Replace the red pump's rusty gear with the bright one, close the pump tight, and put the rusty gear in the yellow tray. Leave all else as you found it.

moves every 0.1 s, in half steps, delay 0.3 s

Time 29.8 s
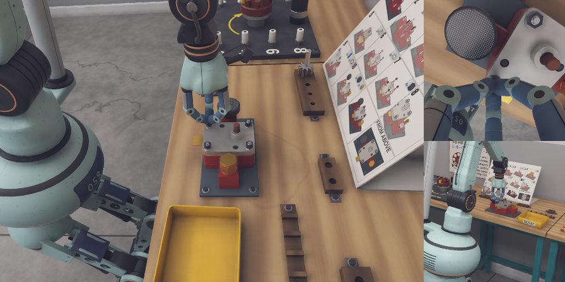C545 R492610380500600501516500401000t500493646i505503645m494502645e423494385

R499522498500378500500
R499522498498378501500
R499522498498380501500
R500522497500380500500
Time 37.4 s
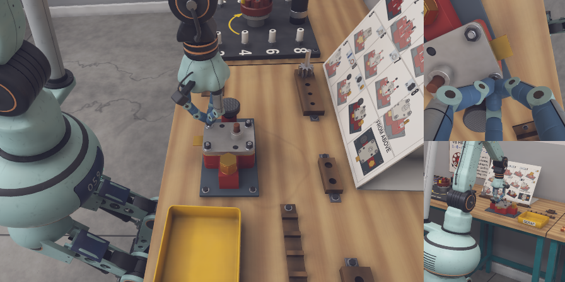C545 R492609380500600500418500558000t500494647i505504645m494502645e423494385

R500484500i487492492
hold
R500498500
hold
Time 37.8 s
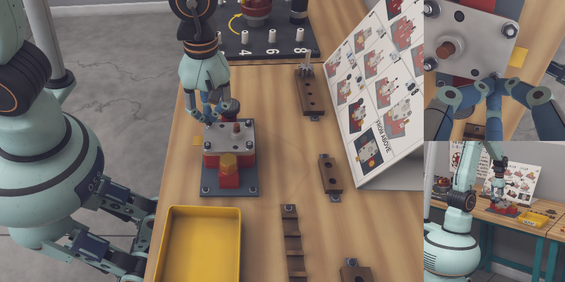C545 R492607380500600500404500529000t500493647i505504646m494503646e421493385

R500498500500506500500
R500500500500540500500t500507495i492495494m509496494
R500500500500576500500t500496498i502501498m499502498
R500500500501592502500t500489499i510505500m491506500
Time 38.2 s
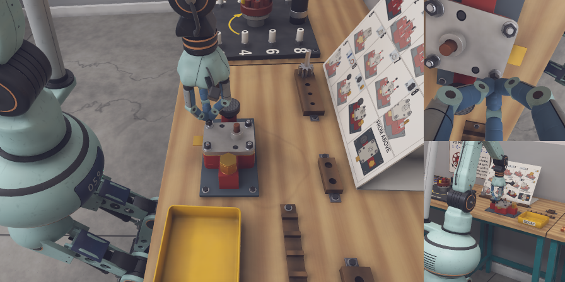C545 R492607380500600500405500530000t500493647i505504646m494503646e421493385

R500498500501594502500t500490500i510505501m490506501
R500500500500596500500
R500500500500596500500m497502501
R500498500501596502500
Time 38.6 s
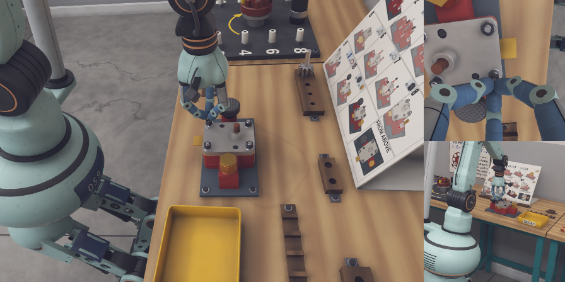C545 R492606380500600500435500576009t500486646i510506645m490506645e421493385

R500498500501588502500
R500500500500554500500
R500500500500520500500
hold
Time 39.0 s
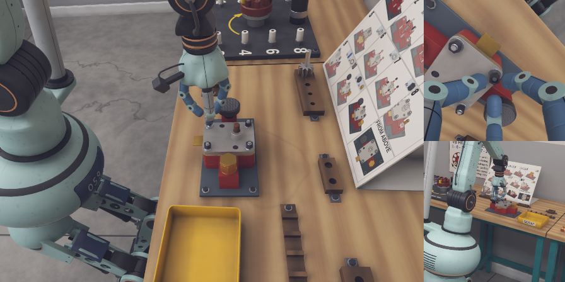C545 R492606380500600500509500600020t500482646i516509646m484509646e421493385

hold
R500514500498524501500
R500526500498548501500
R501528502500538500500
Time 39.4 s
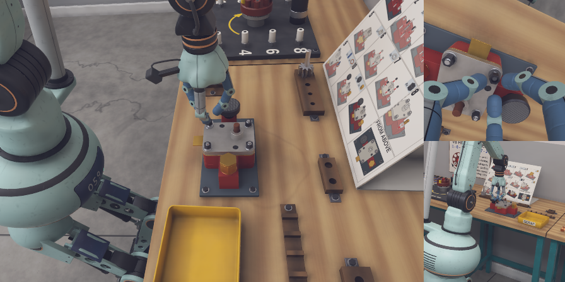C545 R492606380500600500518500598020t500482646i516509646m484509646e421493385

R500524500500518500500
R500514500
R500504500
R500500500500500500500
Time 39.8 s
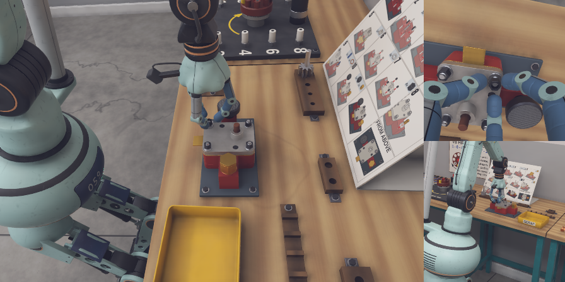C545 R492611380500600500542500591020t500482646i516509646m484509646e424494385

hold
Rt500505500i496498500m504498500
hold
Rt500505500i496498500m504498500
Rt500505500i496498500m504497500
Rt500505500i496498500m504497500
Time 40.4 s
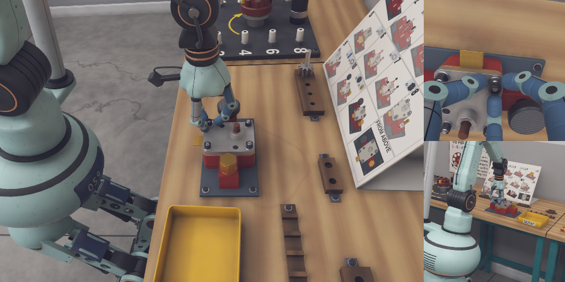C545 R492612380500600500543501590016t500484647i514508647m486508647e425494385

Rt500501499i498499499m502499499
Rt500504497i494496496m506496496
Rt500507495i490494493m510494493
R500500500500492500500t500509495i489494493m511494493
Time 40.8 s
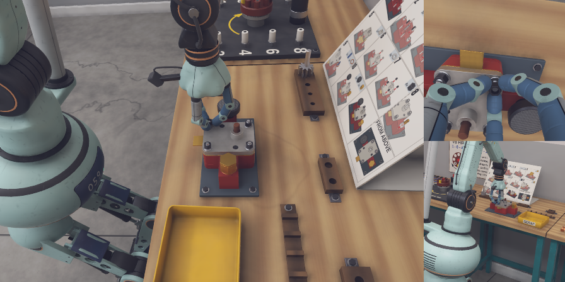C545 R492612380500600500543501590010t500488648i512507647m489507648e425494385

R500500500500456500500t500508496i490495494m510495494
R500500500500416500500
R500500500500398500500
R500500500500398500500
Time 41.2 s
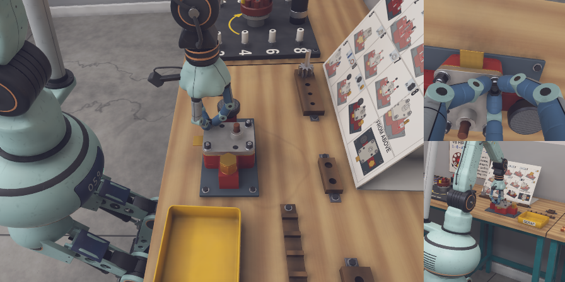C545 R492612380500600500537501593008t500488646i511506646m490506646e425494385

R500498500500396500500
R500498500500396500500
R500500500500396500500
R500500500500402500500
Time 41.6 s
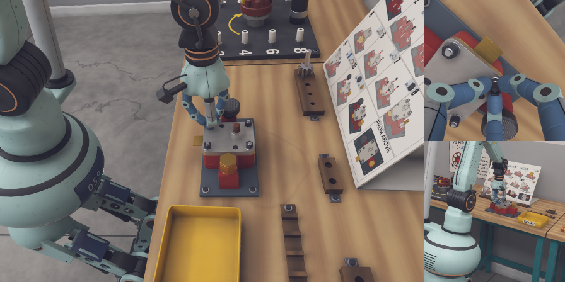C545 R492612380499600500462500592008t500488646i511506646m490506646e425494385

R500498500500438500500
R500496500
hold
R500498500
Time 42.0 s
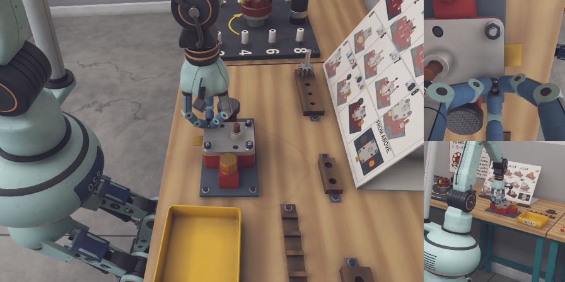C545 R492612380499600500410500544008t500488646i511506646m490506646e425494385

hold
hold
hold
R500494500
R500488500500504500500
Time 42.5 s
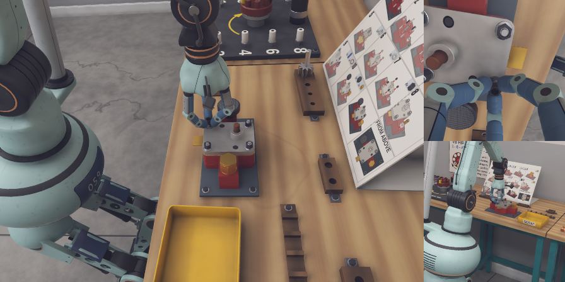C545 R492611380499600500409500541008t500488646i511506646m490506646e424494385

R501474502500528500500
R510464502500556500500
R535470508500582500500
R560486513500596500500
R575496516500604500500
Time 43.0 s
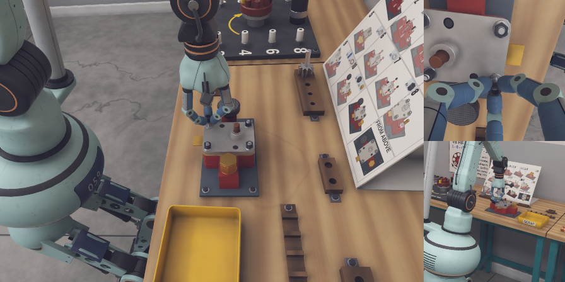C545 R493607380500600500416500554008t500488646i511506646m490506646e422493385

R579498518500608500500
R579500518500604500500
R581502517502606499500
R578504517502608499500
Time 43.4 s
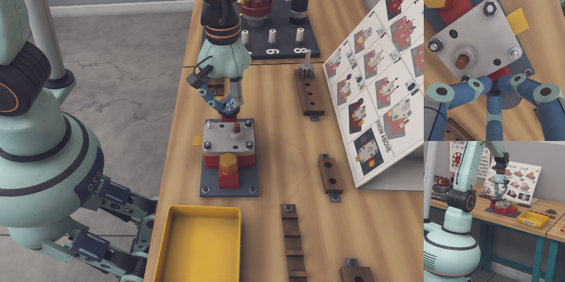C545 R506604383499600499473500596008t500488646i511506646m490506646e433497385

R572508516500608500500i491494495m509494494
R563518514500608500500
R550532511499608498500
R533548506499606498500
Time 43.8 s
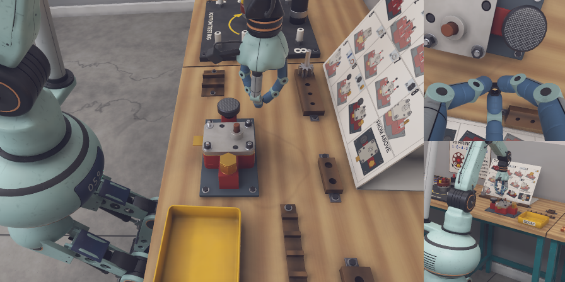C545 R523604387499600500551501586008t500488646i511506646m490506646e447504386

R521560504502604499500
R511568501502600499500
R503570500499596498500
R498558501499576498500
